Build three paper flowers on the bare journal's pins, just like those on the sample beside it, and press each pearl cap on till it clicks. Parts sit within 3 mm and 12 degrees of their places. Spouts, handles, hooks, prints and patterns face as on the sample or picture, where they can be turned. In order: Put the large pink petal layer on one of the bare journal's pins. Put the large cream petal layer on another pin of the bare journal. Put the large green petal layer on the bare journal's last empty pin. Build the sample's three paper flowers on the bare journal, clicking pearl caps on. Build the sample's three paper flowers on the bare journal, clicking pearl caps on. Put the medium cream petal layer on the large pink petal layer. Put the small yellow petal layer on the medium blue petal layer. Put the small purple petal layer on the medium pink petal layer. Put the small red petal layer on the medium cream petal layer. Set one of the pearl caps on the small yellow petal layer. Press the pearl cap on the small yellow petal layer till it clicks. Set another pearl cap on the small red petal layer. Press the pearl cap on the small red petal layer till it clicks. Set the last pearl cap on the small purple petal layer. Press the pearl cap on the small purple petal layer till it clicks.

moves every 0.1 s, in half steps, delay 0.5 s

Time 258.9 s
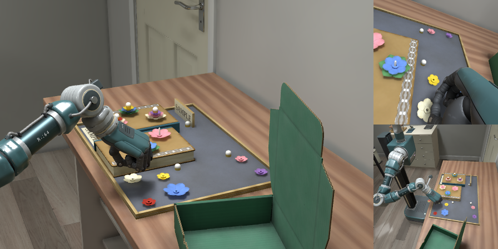C523 R470660567496598519600504503000t518540606i519551608m506543573r490540565l479539559e395632494

R497504503498502499500m500500499
hold
Rr500500499
hold
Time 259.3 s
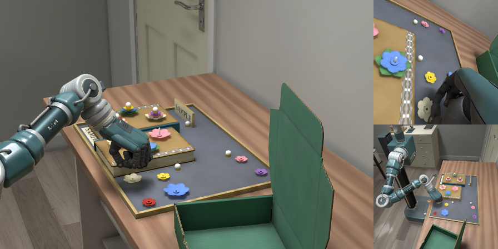C523 R470662567500600502600500494000t517540606i519551608m506544569r490541562l479540556e406631496

hold
R497504501t500501499i500499499r500501500
R496512500t500499500i500502500m500500502r500500502l501500501
R496526500t500497500i499506500m500500505r500499505l500500502
R496534500t500497500i499506500m500500505l500500503
R497528501m500499503
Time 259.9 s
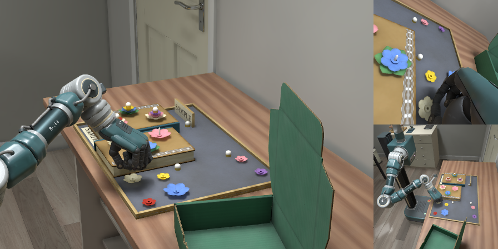C523 R470663568500600500600500492000t517540606i519551608m506544568r490541561l478540555e407632497

R499516502m500500502
R501506503r500500501
R504504502t500500501l500499501
R509504500
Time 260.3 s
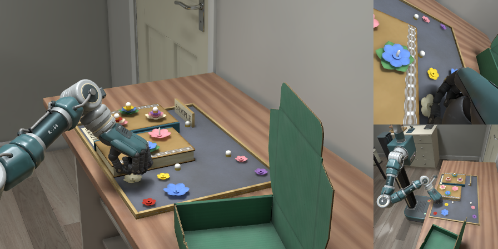C523 R469666567500600500600500492000t517538606i519555608m507544572r490540564l478540557e405632497

R512504498i500502502
R513504499i500501501
R512504498t501502500i500498500m500500499r500500499l501500499
R509504500t501504498i500496498m500500497r500500497l501501497
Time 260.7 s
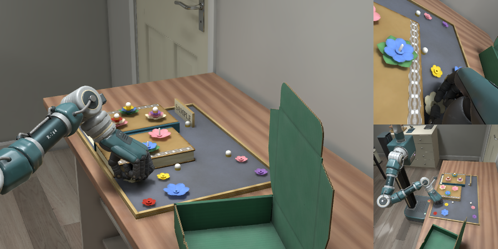C523 R470669567500600500600500492000t517536605i519557607m507543574r490540566l478540558e404634497

R507504499
R504498502m500500497r500500497
R499488502t500501500i500500501m500500498r500500498l500500498
R496478505t500495502i499505502m500500499r500500499l501500500
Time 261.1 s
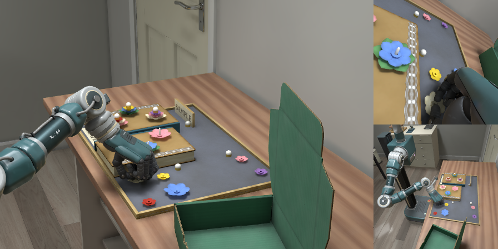C523 R472669567501600500600499492000t517537606i519557607m507543574r490540566l478539559e405634498

R491474505t499487503i498515502m500500502r500500502l500500502
R493482506t498480502i497519501m500499503r500501503l500498503
Rt499483501i498516500r500500502l500499503
R497498501i499509500m499500502r500500502
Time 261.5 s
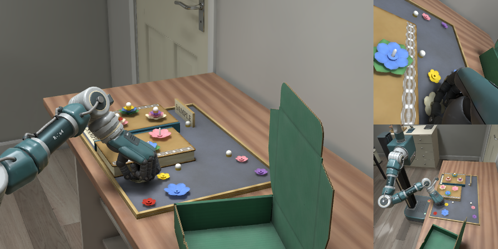C523 R474669567500600500600500492000t518540604i519554605m507543571r490540563l479540556e406634498

Rt500496500
hold
hold
R501506503500492500500
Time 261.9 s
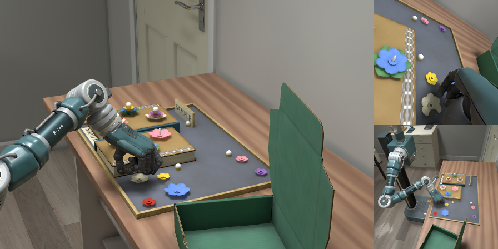C523 R473665567500600500600500492017t516525607i517570607m507543573r490540565l479539558e407633498

R501512503500486500500
R500516500
R497516501
R499512502e497496497
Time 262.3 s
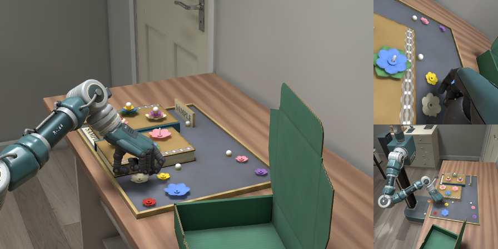C523 R473665567500600500600500492026t516518607i516576607m506543574r490540566l479539559e407633498

Re500494496
hold
hold
R497498501t500503500i500498500
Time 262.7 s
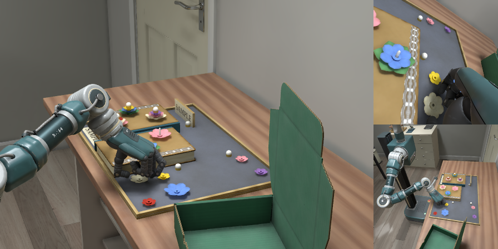C523 R473668567500600500600500499026t516518607i516576607m506543574r490540566l479539559e406632497

Rt500502500i500499500m500500499r500500499
Rt500502500i500498500m500500501r500501500
Rm501500500
Rm500500499r500500499l500500499
Rm500501500r500499500l500500501
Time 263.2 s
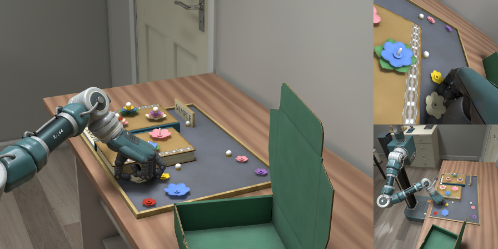C523 R473669567500600500600500499025t516519607i516575607m506543574r490540566l479539559e406632497

Ri500499500m500500499r500500499l500500499
Rt500502500i500498500m500500501r500500501l500500501
Rt500501500i500499500m501500500r500501500l501500500
Ri500499500m500500501r500500501
Rm500500499r500500499
Rl500500499
Rt500501500i500499500m500500498r500500498l500500498
R497498501
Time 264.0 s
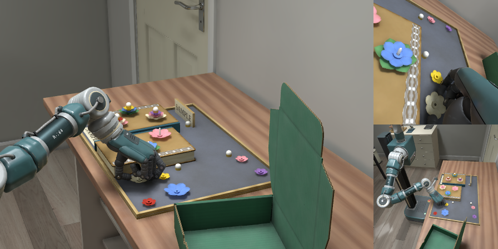C523 R473669567500600500600500498022t516521607i517573607m506543573r490540565l478539559e406632497

R497494501
R497490501i500499500m500500499r500500499
R499482502t500501500
R498476504i500499500
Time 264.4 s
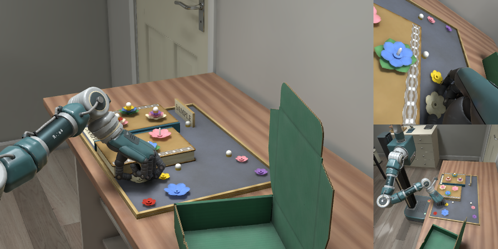C523 R473669567500600500600500498021t516521607i517572607m506543573r490540565l479539559e406632497

R497472503
R497472501
R497476501
Rm500500501r500500501
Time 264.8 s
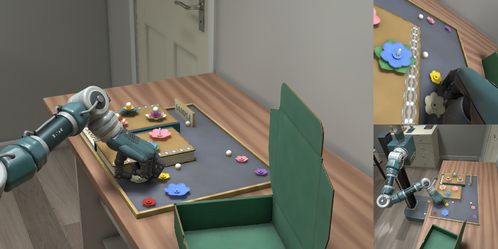C523 R473668567500600500600500498020t516522607i517571607m506543572r490540564l479539558e406631497

Ri500501500l500500501
hold
hold
R501488513m500500501
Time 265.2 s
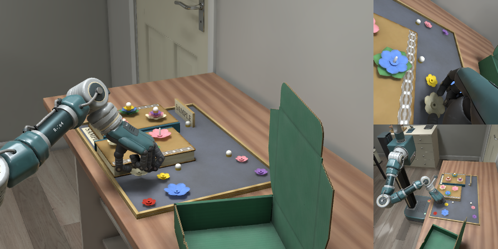C523 R473663568500600500600500498019t516523607i517570607m506543571r490540563l479539557e408630497

R505474528
R512460553500502500500
R516454574501504503500
R519454591501506503500
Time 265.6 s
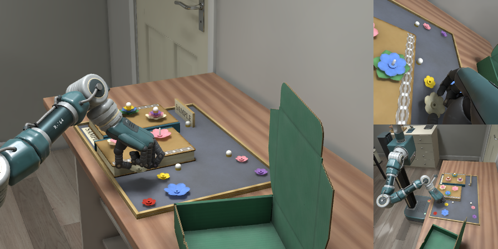C523 R473662568500600500600500498019t516523607i517571607m506543572r490540564l479539558e408629496

R521460601501506503500
R524468606501508503500
R521478607503508503500
R520492600502506501500
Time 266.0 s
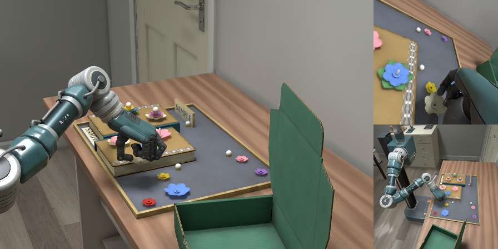C523 R474658573500600500600500498020t516523607i517571607m506543573r490540564l479539558e414632501

R516504588502506501500
R512510562
R506510537
R502506516
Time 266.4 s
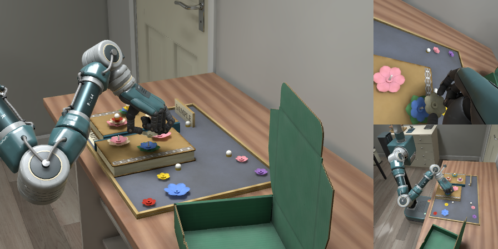C523 R479650592498600501600502493020t516523607i517571607m506543573r490540564l479539558e432640525

R499502506
hold
hold
hold
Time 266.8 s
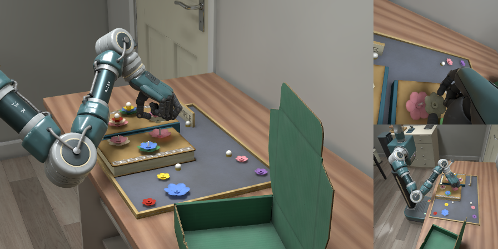C523 R482650610496600502599504489020t516523607i517571607m506543573r490540564l479539558e439643544

R497506501
R497514501
R497518501
R497516501
R497512501
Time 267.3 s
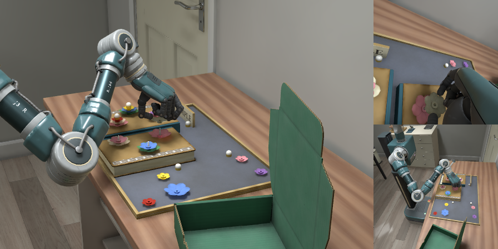C523 R483651612496600502599504489020t516523607i517571607m506543573r490540564l479539558e439643545

R498508499
R498506499
R498506499
R497504501
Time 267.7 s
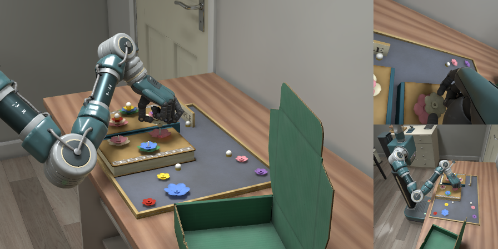C523 R483653612497600502599504489020t516523607i517571607m506543573r490540564l479539558e438644545

R497504501
hold
hold
hold
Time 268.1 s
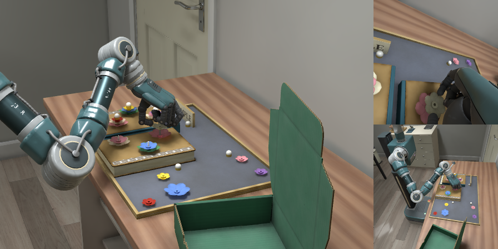C523 R483655612497600502599504489020t516523607i517571607m506543573r490540564l479539558e437645544

R497504501
R497510501
R497512501
R497512501r500500501
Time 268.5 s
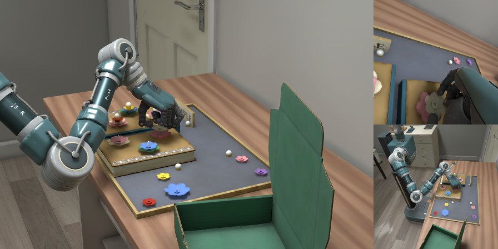C523 R483656612496600502599504489020t516523607i517571607m506543573r490540564l479539558e437645544

R497508501l500500501
R497506501t501498500i500501500m500500501
Rt500498500i499502500r500500501
Rt500497500i500503500m500500501
Ri500503500
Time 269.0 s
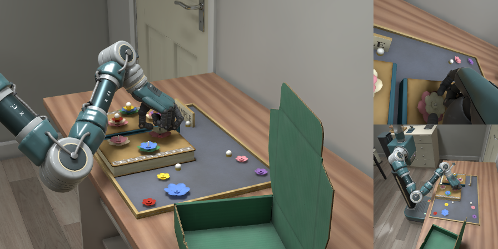C523 R483658612496600502599504489020t516523607i517571607m506543573r490540564l479539558e436646543

Rt500498500
hold
hold
hold
